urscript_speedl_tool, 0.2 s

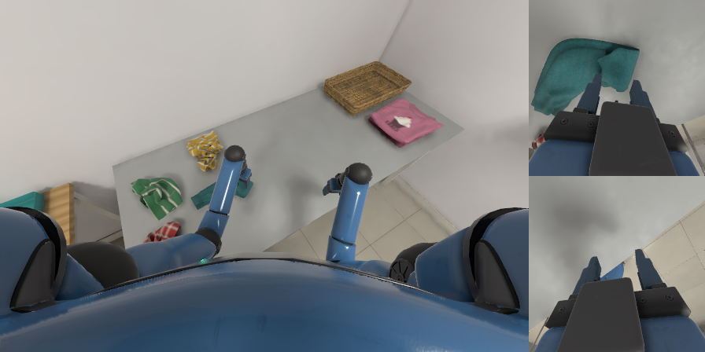R 302 707 327, 0 98 18, 100 0 -1, 60. L -108 754 395, 0 100 -1, 91 -1 -41, 50. Base. Head 0 60. Camera 1626, 0 87 50, 100 0 0

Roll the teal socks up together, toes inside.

speedl(in_tool([0.000, 0.000, 0.000, 0.00, 0.00, 0.00]), a=5) # right
rq_move(91) # right
speedl(in_tool([0.001, 0.039, 0.006, 0.46, -0.01, 0.00]), a=5) # left
rq_move(119) # left
set_base([0.000, 0.000, 0.00])
set_head([0.00, 0.00])
